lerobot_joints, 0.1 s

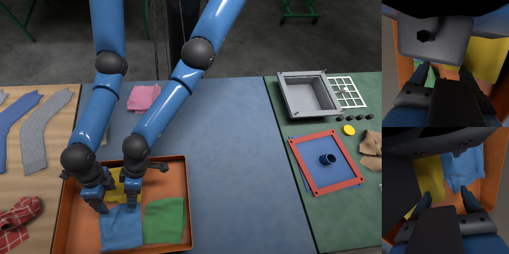R joints 4 36 63 6 -74 -98, 739 -240 50, 43 7 -90, 90 4 44, 74. L joints -32 53 30 -10 -52 -55, 723 -150 53, 51 -16 -84, -86 -4 -51, 74. Torso joints 643. Base. Camera 738 10 704, -39 5 -92, 0 100 6
{"right_j1.pos": 4.0, "right_j2.pos": 36.2, "right_j3.pos": 63.1, "right_j4.pos": 5.9, "right_j5.pos": -73.9, "right_j6.pos": -97.6, "right_grip.pos": 79, "left_j1.pos": -31.9, "left_j2.pos": 52.9, "left_j3.pos": 30.0, "left_j4.pos": -9.6, "left_j5.pos": -51.5, "left_j6.pos": -54.9, "left_grip.pos": 79, "t1.pos": 642.8, "forward.pos": 0.0, "left.pos": 0.0, "turn_left.pos": 0.0}

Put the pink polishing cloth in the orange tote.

{"right_j1.pos": 4.0, "right_j2.pos": 36.2, "right_j3.pos": 62.6, "right_j4.pos": 5.9, "right_j5.pos": -73.2, "right_j6.pos": -97.7, "right_grip.pos": 79, "left_j1.pos": -31.9, "left_j2.pos": 53.0, "left_j3.pos": 29.3, "left_j4.pos": -9.7, "left_j5.pos": -50.8, "left_j6.pos": -54.7, "left_grip.pos": 79, "t1.pos": 664.2, "forward.pos": 0.0, "left.pos": 0.0, "turn_left.pos": 0.0}
